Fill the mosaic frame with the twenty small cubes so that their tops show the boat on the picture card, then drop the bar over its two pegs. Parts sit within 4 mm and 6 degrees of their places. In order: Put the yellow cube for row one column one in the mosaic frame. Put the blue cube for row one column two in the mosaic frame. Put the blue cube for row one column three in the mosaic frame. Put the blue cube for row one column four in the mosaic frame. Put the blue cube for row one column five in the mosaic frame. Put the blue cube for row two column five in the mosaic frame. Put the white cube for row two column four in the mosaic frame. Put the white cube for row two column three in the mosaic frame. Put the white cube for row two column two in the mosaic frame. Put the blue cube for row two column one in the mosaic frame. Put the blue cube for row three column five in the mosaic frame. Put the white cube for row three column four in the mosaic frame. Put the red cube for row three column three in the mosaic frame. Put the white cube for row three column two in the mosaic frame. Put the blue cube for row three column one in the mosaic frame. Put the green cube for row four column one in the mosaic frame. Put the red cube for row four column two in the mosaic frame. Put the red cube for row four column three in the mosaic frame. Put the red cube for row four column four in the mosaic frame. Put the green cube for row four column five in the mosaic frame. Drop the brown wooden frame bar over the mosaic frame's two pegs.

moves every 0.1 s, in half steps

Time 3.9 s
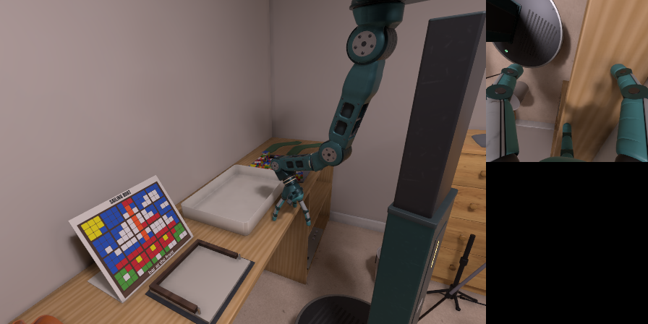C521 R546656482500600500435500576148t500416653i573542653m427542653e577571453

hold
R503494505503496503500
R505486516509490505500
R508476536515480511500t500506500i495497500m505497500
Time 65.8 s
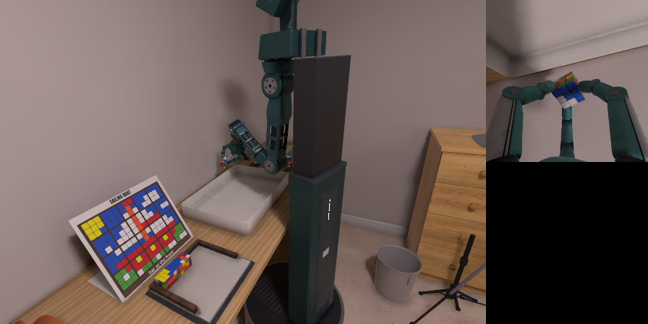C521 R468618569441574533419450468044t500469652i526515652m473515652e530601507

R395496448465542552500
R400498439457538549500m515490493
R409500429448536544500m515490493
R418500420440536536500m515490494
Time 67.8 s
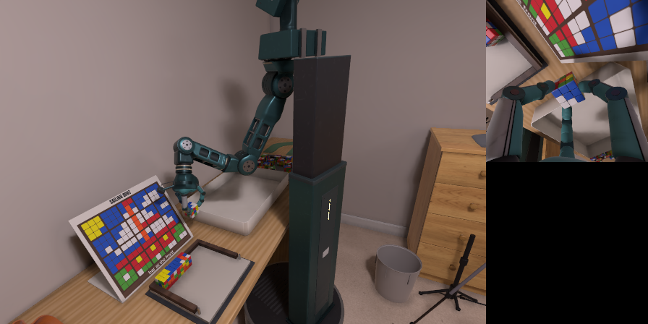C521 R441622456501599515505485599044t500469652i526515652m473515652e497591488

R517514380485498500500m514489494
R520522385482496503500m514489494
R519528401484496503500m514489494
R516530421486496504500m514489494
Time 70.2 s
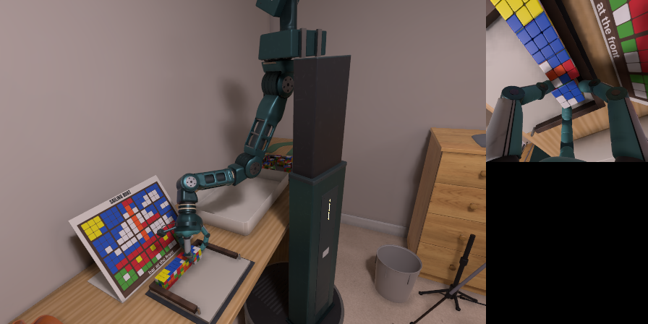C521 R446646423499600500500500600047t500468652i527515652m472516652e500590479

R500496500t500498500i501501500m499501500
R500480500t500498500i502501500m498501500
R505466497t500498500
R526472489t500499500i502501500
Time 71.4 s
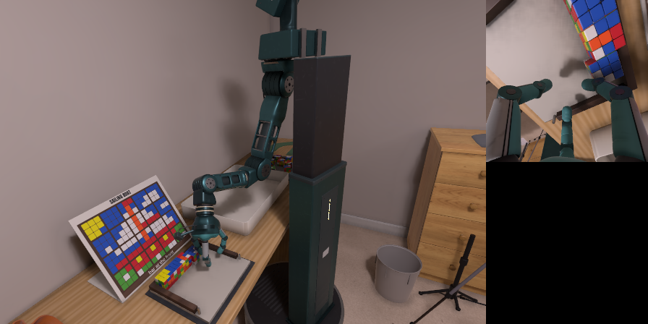C521 R462644415499600500500500600056t500464652i531518652m469518652e510594479

R475508513
R480500510
hold
Ri504502501
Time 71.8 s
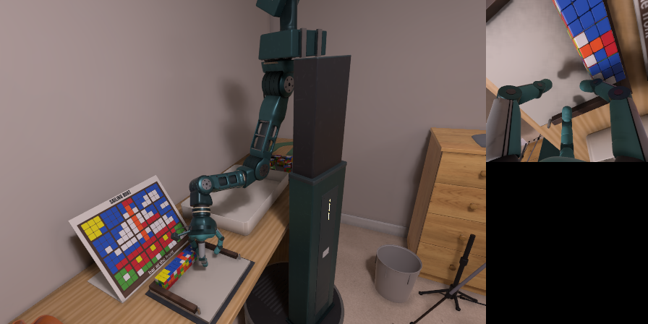C521 R459646417499600500500500600053t500464652i528516652m469518652e508593479

hold
R497498501i505503501
R499478502
R502458507498502499500i506503501
R501450530499510497500i502501500
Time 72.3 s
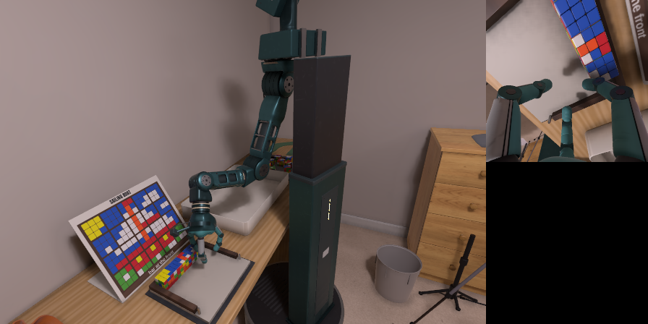C521 R459641418499600500501500600057t500464652i533519652m469518652e508593479

R498454560501518498500i499500500
R498464592501526498500
R502476614499534497500
R506488621499538497500
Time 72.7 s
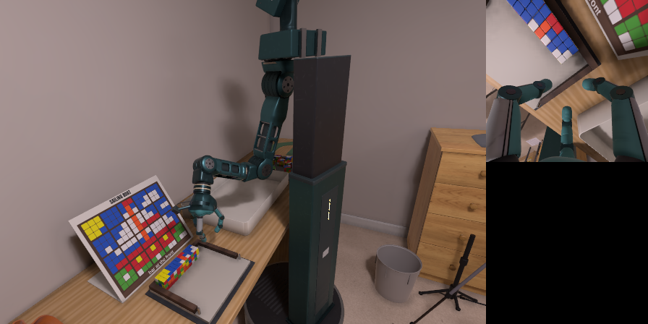C521 R459633436501600498520501598056t500464652i532519652m469518652e514597489

R511498625501540498500
R513500624501540498500
R516500622501540498500
R518502623503542499500
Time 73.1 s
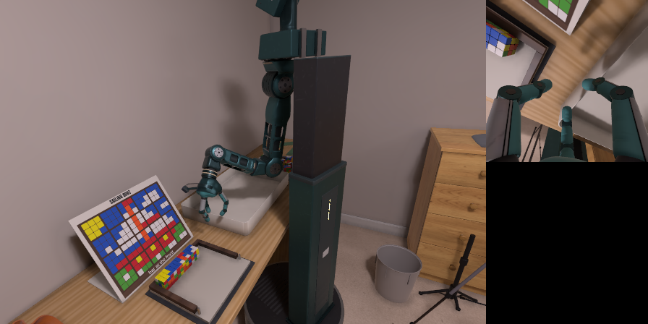C521 R462632463501600497548502588056t500464652i532518652m469518652e527601500

R520502624504542501500
R522502622504542501500
R526502624504544501500
R529502622504546499500
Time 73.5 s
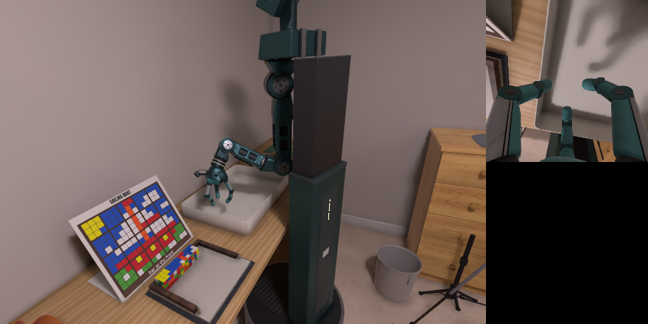C521 R467632490500600498574502567056t500464652i532518652m469518652e540601503

R531502621504548499500
R534502620504548499500
R536502618504548499500
R540502618504548499500
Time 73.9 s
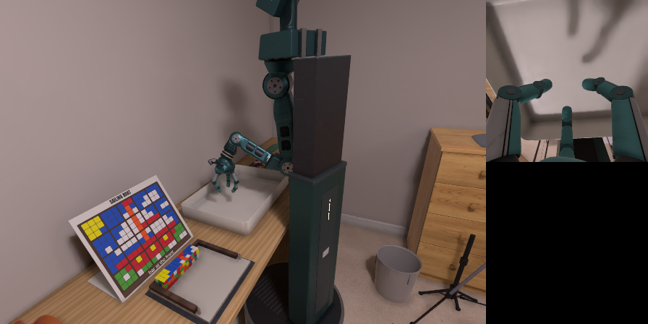C521 R474632515499600499593501537056t500464652i532518652m469518652e546600498

R542502618505548497500
R545502617505548497500
R547502618503548497500
R551502617503548499500
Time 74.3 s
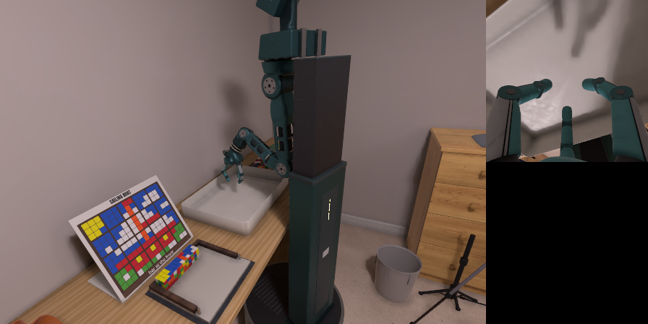C521 R484632541501600500600499501056t500464652i532518652m469518652e542601495

R554500616503546499500
R556500614501544498500
R559502613501542498500
R564502610501542498500
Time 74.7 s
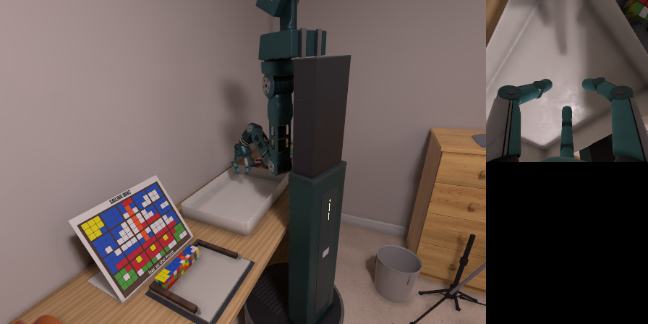C521 R497632565501600499595499468056t500464652i532518652m469518652e535601503

R569500608501540498500
R571500606501540498500
R573500603501540498500
R577500602500540500500
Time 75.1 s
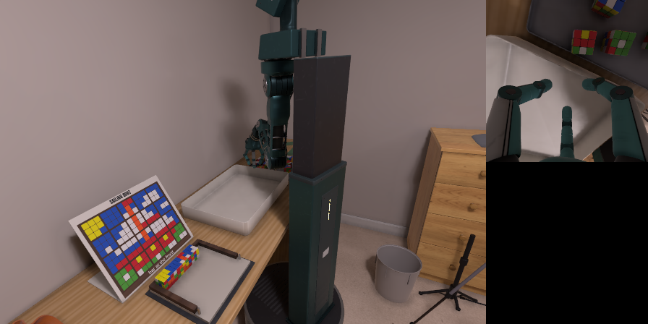C521 R512632587501600498581498441056t500464652i532518652m469518652e533600517

R580500599500540500500
R581500595502538501500
R584500592503540499500
R587500590503542499500
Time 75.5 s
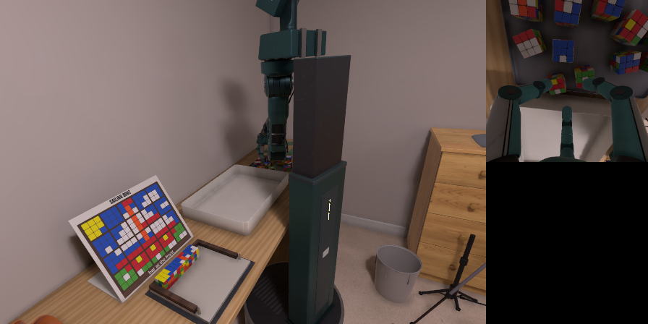C521 R530632608499600498559499419056t500464652i532518652m469518652e537596533

R587500588503542499500
R591502585503542499500
R596504583503542499500
R597510579503542499500
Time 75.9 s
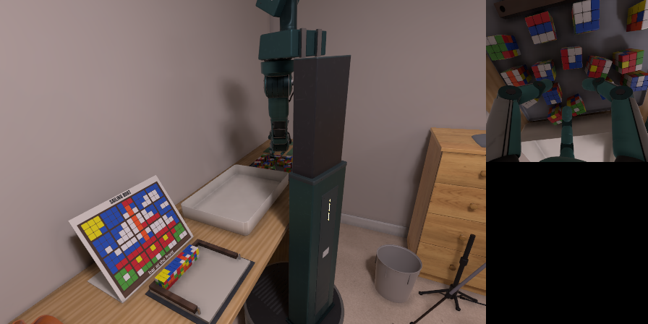C521 R550633626499600498531499405056t500464652i532518652m469518652e544589547

R594516574503542497500
R583522562503538497500
R567526546503530499500
R543530528503518499500
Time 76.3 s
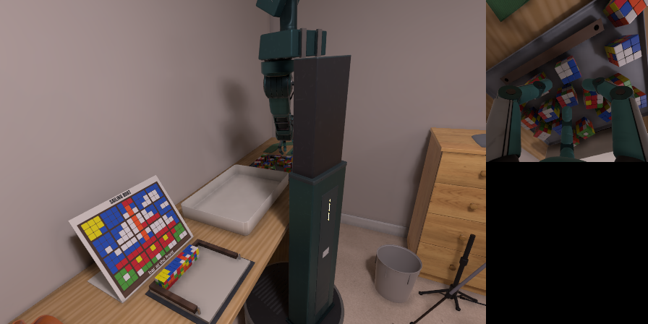C521 R569638640499600499503499400056t500464652i532518652m469518652e551579559

R520530515503510499500
R505520506
hold
hold
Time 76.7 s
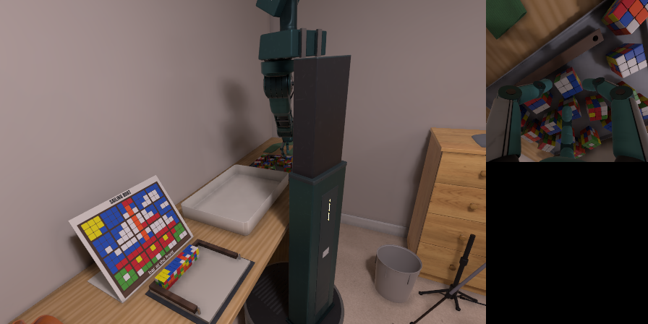C521 R572642642499600500499500400056t500464652i532518652m469518652e553576561

hold
hold
R500512500501498498500
R502522501
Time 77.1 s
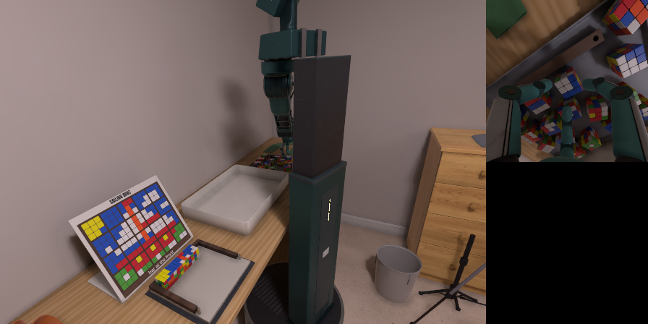C521 R572643641500600500499500400056t500464652i532518652m469518652e553576561

R500528500500498500500
R499526502t500502500i498499500m502499500
R500518500t500504500i496498500m504498500
R500508500i496498500
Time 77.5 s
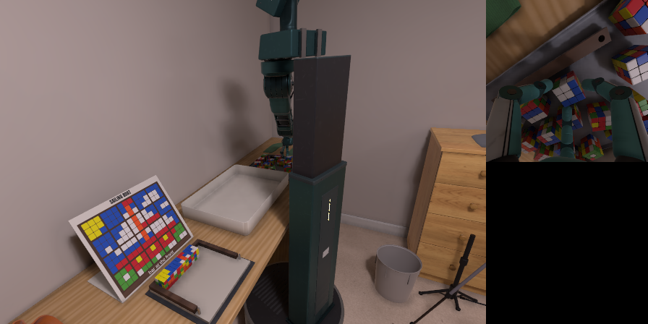C521 R572648642500600500500500400054t500465652i531518652m470518652e553575562

R500504500t500504500i496498500m504498500
Rt500499500i499499500m500500501
Rt500504499i494497498m506497498
Rt500509497i488493495m513493495
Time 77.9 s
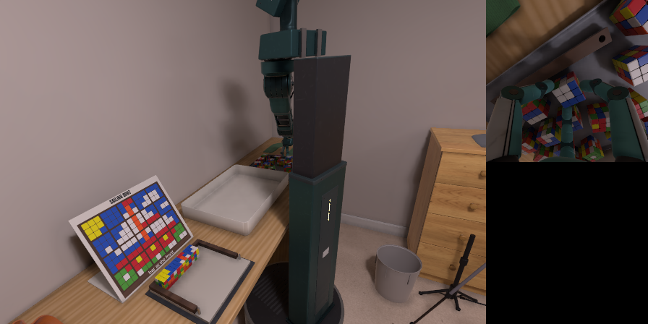C521 R572648642500600500500500400047t500468652i527516652m473516652e553575563

R500496500t500513496i484491494m517490493
R500476500
R498454499m515491494
R486440491500494500500
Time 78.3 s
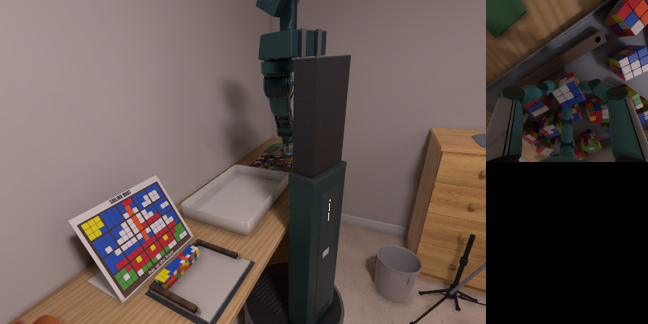C521 R571642642500600501501501400045t500469652i526515652m474515652e553576561

R467434479498486499500
R439434460497474501500
R416438442497462501500
R403454429497456501500
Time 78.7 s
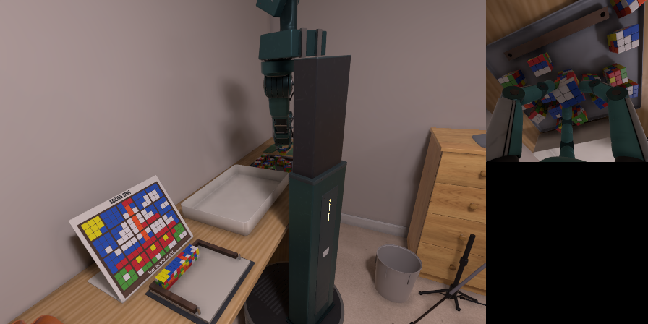C521 R557628632500600500523500403045t500469652i526515652m474515652e547584553

R401470423497452501500
R402486419497452501500
R404496417497452501500
R406500414497454501500
